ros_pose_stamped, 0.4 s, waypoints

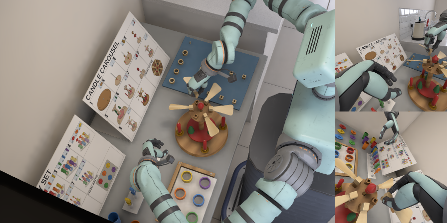R 387 -36 1059, 3 1 -100, 72 70 3, 0, tips 13 31 104, 13 51 105, 6 37 54. L 425 199 1068, -34 -51 -79, -84 55 1, 16, tips 13 -25 105, 18 -54 105, 3 -53 105. Base. Camera 105 699 2453, 23 -41 -89, -93 -35 -8
right_pose: {position: {x: 0.3871, y: -0.0361, z: 1.0595}, orientation: {x: 0.389, y: 0.921, z: 0.012, w: 0.010}}
right_gripper: {position: 0.0005}
right_thumb: {thumb_x: 0.0131, thumb_y: 0.0310, thumb_z: 0.1040}
right_index: {index_x: 0.0131, index_y: 0.0509, index_z: 0.1047}
right_middle: {middle_x: 0.0057, middle_y: 0.0373, middle_z: 0.0535}
left_pose: {position: {x: 0.4246, y: 0.1991, z: 1.0679}, orientation: {x: 0.452, y: -0.831, z: 0.152, w: 0.287}}
left_gripper: {position: 0.0162}
left_thumb: {thumb_x: 0.0128, thumb_y: -0.0248, thumb_z: 0.1048}
left_index: {index_x: 0.0177, index_y: -0.0537, index_z: 0.1053}
left_middle: {middle_x: 0.0033, middle_y: -0.0535, middle_z: 0.1050}
base: {forward: 0.0000, left: 0.0000, turn_left: 0.000}

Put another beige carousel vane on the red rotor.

right_pose: {position: {x: 0.3853, y: -0.0303, z: 1.0412}, orientation: {x: 0.386, y: 0.922, z: 0.014, w: 0.010}}
right_gripper: {position: 0.0004}
right_thumb: {thumb_x: 0.0139, thumb_y: 0.0408, thumb_z: 0.1006}
right_index: {index_x: 0.0143, index_y: 0.0426, index_z: 0.1016}
right_middle: {middle_x: 0.0056, middle_y: 0.0373, middle_z: 0.0534}
left_pose: {position: {x: 0.4239, y: 0.1981, z: 1.0684}, orientation: {x: 0.452, y: -0.831, z: 0.152, w: 0.286}}
left_gripper: {position: 0.0166}
left_thumb: {thumb_x: 0.0128, thumb_y: -0.0247, thumb_z: 0.1047}
left_index: {index_x: 0.0177, index_y: -0.0531, index_z: 0.1058}
left_middle: {middle_x: 0.0033, middle_y: -0.0534, middle_z: 0.1049}
base: {forward: 0.0002, left: 0.0000, turn_left: 0.001}
